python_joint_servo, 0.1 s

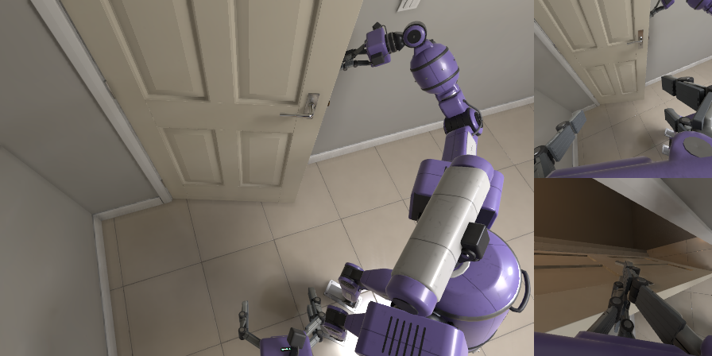R joints 4 70 55 91 100 -75 -122, 516 -591 1131, 76 30 -58, -55 -18 -81, 0. L joints -9 78 74 134 -49 71 -17, 363 233 1236, 41 -71 -58, -86 -52 2, 128. Torso joints 438. Camera 388 316 1988, 16 -40 -90, -89 -45 5
right.servo_j([0.076, 1.224, 0.963, 1.583, 1.750, -1.311, -2.128])
right.gripper.move(0.000)
left.servo_j([-0.159, 1.367, 1.289, 2.346, -0.859, 1.232, -0.291])
left.gripper.move(0.128)
torso.move(0.438)

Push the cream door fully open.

right.servo_j([0.200, 1.246, 0.858, 1.525, 1.798, -1.275, -2.231])
left.servo_j([-0.159, 1.366, 1.290, 2.346, -0.858, 1.233, -0.291])
